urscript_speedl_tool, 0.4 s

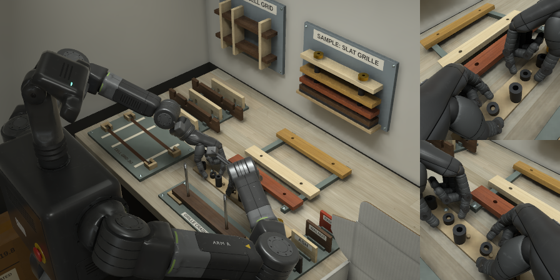R 0 1175 1316, -36 91 22, 53 0 85, 18, tips 15 24 125, 15 70 125, 7 44 74, -10 40 66, -21 39 59. L -58 1176 1385, 10 91 -41, -97 0 -23, 19, tips 15 -23 124, 15 -70 125, 6 -43 74, -10 -40 66, -22 -39 60. Base. Camera 2040, -3 61 80, 100 6 0

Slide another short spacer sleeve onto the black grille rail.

speedl(in_tool([0.000, 0.000, 0.000, 0.00, 0.00, 0.00]), a=5) # right
rq_move(235) # right
set_thumb([0.000, 0.006, 0.001]) # right
set_index([0.000, -0.009, 0.000]) # right
set_middle([0.000, 0.000, 0.000]) # right
set_ring([0.000, 0.000, 0.000]) # right
set_little([0.000, 0.000, 0.000]) # right
speedl(in_tool([-0.001, 0.001, 0.000, 0.00, 0.00, 0.00]), a=5) # left
rq_move(217) # left
set_thumb([0.000, -0.004, 0.003]) # left
set_index([0.000, -0.010, 0.000]) # left
set_middle([0.000, 0.000, 0.000]) # left
set_ring([0.000, 0.000, 0.000]) # left
set_little([0.000, 0.000, 0.000]) # left
set_base([0.000, 0.000, 0.000])
